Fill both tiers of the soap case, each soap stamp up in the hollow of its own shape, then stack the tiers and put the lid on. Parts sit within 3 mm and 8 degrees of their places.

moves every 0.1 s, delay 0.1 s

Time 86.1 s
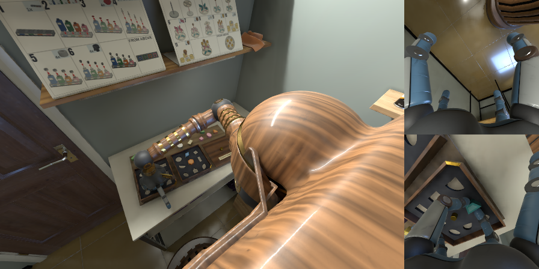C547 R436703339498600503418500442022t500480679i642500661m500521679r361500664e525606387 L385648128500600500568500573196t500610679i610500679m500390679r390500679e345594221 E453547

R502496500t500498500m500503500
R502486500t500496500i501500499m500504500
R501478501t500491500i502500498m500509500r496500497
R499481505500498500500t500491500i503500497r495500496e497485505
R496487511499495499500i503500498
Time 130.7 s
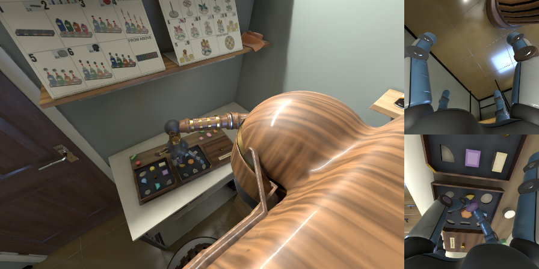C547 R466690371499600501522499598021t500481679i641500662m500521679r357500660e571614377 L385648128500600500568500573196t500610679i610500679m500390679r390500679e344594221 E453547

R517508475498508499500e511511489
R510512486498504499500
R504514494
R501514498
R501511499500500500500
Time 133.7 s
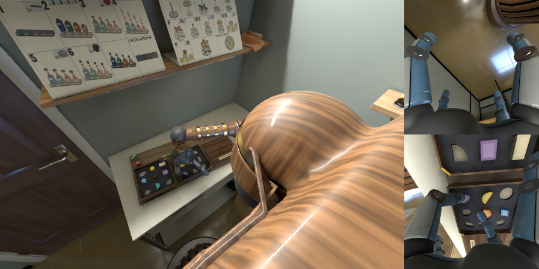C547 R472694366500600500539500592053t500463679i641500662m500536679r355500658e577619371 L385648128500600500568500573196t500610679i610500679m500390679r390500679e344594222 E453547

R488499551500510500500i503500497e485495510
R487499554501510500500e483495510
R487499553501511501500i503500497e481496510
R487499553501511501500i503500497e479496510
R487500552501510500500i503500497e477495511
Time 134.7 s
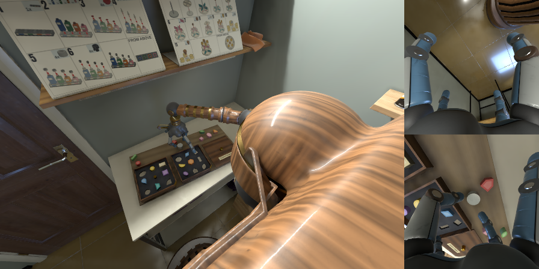C547 R460696415500600499567501575058t500462679i641500662m500539679r355500658e558615380 L385648128500600500568500573196t500610679i610500679m500390679r390500679e344594221 E453547

R501505500501500500500i504500496
hold
hold
hold
R501510499t500506500m500494500
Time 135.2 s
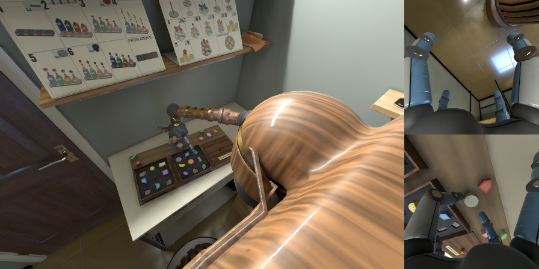C547 R460698416500600500567500574058t500462679i645500658m500539679r355500658e557616380 L385648128500600500568500573196t500610679i610500679m500390679r390500679e344594221 E453547

R501519499
R500516499t500506500m500493500
R500509499t500506499m500493499
R501504499t500506500m500493500
Rt500505500m500494500e498498502
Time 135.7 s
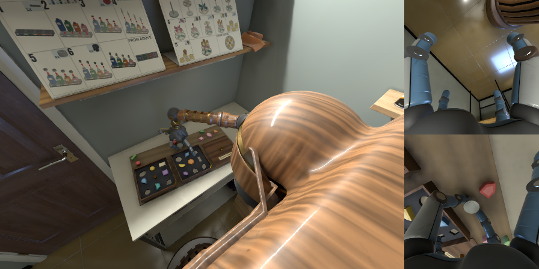C547 R460705415500600500567500574040t500471679i646500658m500530679r354500658e556620378 L385648128500600500568500573196t500610679i610500679m500390679r390500679e344594221 E453547

Rt500500499m500498499
Rt500500499i499500501r501500502
Ri497500502r502500502
Ri497500503r503500503
hold
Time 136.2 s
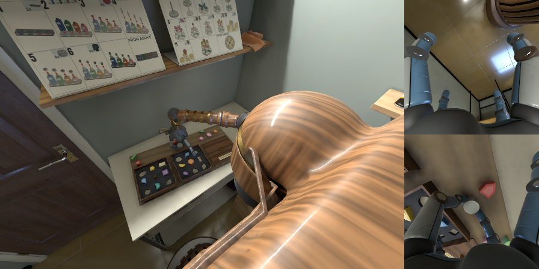C547 R460705416500600500567500574038t500471679i643500659m500528679r356500659e556619379 L385647128500600500568500573196t500610679i610500679m500390679r390500679e344594221 E453547

Ri498500502r502500502
R500498499
R500492499
R501484499r499500499
R501476500
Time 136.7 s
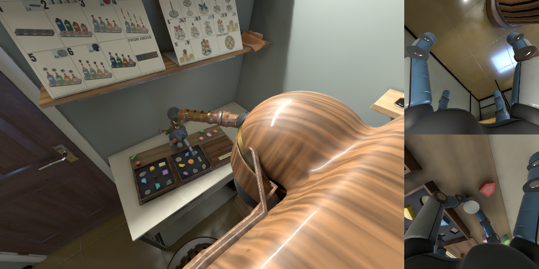C547 R460703415500600500567500574038t500471679i641500662m500528679r358500661e557618379 L385647128500600500568500573196t500610679i610500679m500390679r390500679e344594221 E453547

R501472495500498500500r499500499e502487506
R501475472500489500500r501500501e508488504
R501482448500478500500e512493500
R501497437499473500500r501500501e509500497
R501511441499474500500r499500499e504505496
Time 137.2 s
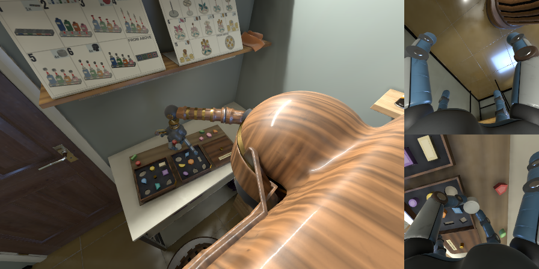C547 R460691400500600501548499588038t500471679i641500662m500528679r358500661e562614380 L385647128500600500568500573196t500610679i610500679m500390679r390500679e344594221 E453547

R501517463499484499500
R501516487
R500512499
R500509500
R501505499
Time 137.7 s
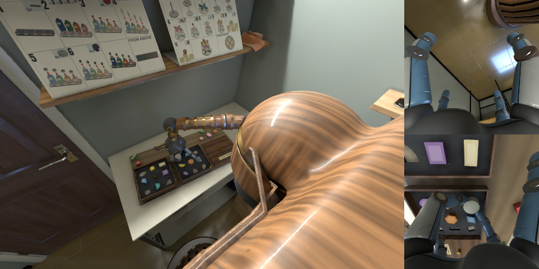C547 R460700387501600500530500595038t500471679i641500662m500528679r359500662e563617378 L385648128500600500568500573196t500610679i610500679m500390679r390500679e344594221 E453547

hold
hold
hold
hold
R500502500
R500504499
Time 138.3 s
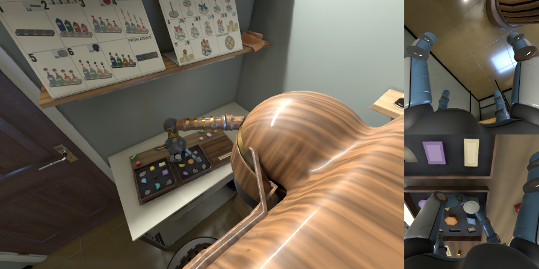C547 R460700388500600500531500595038t500471679i641500662m500528679r359500662e563617378 L385648128500600500568500573196t500610679i610500679m500390679r390500679e344594221 E453547

R501505499
R501505499
R501505499
R501504499
Rm501499500
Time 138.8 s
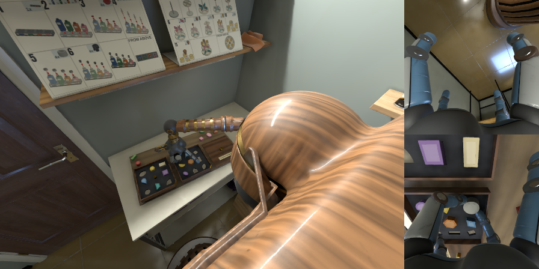C547 R460703387500600500531500595038t500471679i641500662m499528679r359500662e562619377 L385648128500600500568500573196t500610679i610500679m500390679r390500679e344594221 E453547

hold
hold
R500496500
R501492500
R501491499
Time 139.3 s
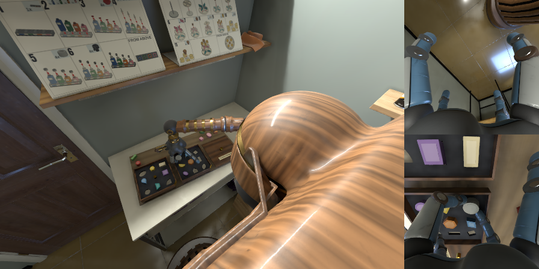C547 R460702388500600500531500595038t500471679i641500662m500528679r359500662e563619377 L385648128500600500568500573196t500610679i610500679m500390679r390500679e344594221 E453547

R501492499
R501495500e499495503
R501497500
hold
hold
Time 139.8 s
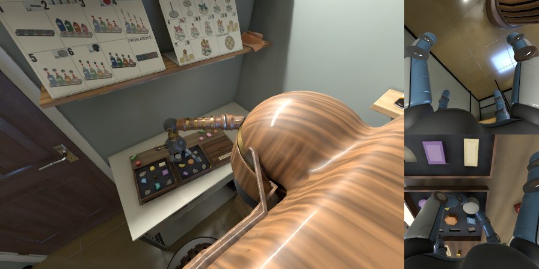C547 R460700388500600500531500595038t500471679i641500662m500528679r359500662e563617378 L385648128500600500568500573196t500610679i610500679m500390679r390500679e344594221 E453547

R501503500
R502506500
R502506499
R502504499
R502503500
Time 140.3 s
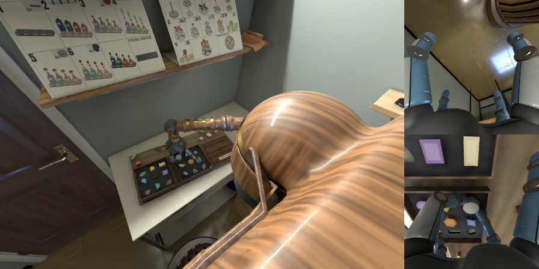C547 R460702387500600500531500595038t500471679i641500662m500528679r359500662e563618377 L385648128500600500568500573196t500610679i610500679m500390679r390500679e344594221 E453547

R502502500
R502502499
R502502499
R501502500
R501502500
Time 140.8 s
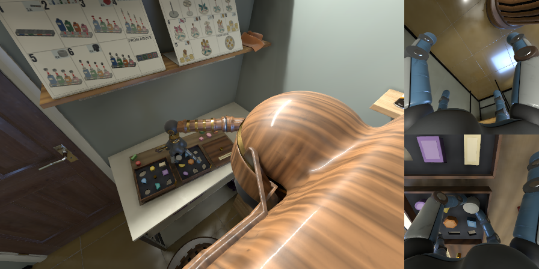C547 R461704388500600500531500595037t500471679i641500662m500528679r359500662e563619377 L385648128500600500568500573196t500610679i610500679m500390679r390500679e344594221 E453547

hold
R501502499
hold
hold
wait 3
R501496500
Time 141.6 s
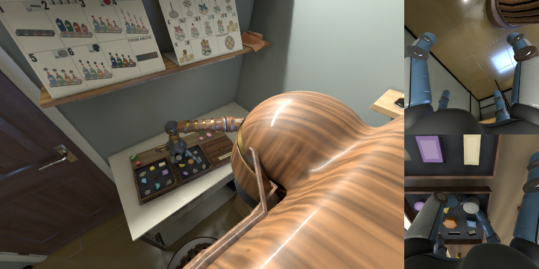C547 R461704388501600501531499595037t500471679i641500662m500527679r359500662e563619377 L385648128500600500568500573196t500610679i610500679m500390679r390500679e344594222 E453547

R501488500
R501474500e501488506
R500465502500501501500e500483509
R496475519500507500500
R493493537500513500500
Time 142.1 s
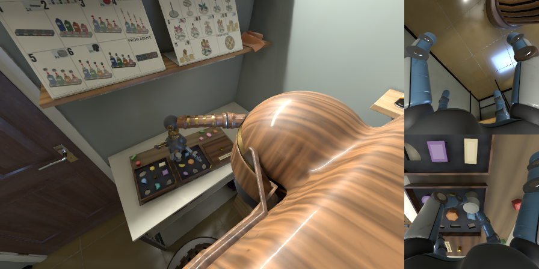C547 R460692389500600501533500595038t500471679i641500662m500528679r359500662e563613380 L385647128500600500568500573196t500610679i610500679m500390679r390500679e344594221 E453547

R490508545499516500500
R491517543500516500500e478505503
R495522526501510500500m499499499e485505501
R500522507
R501518499t500502499
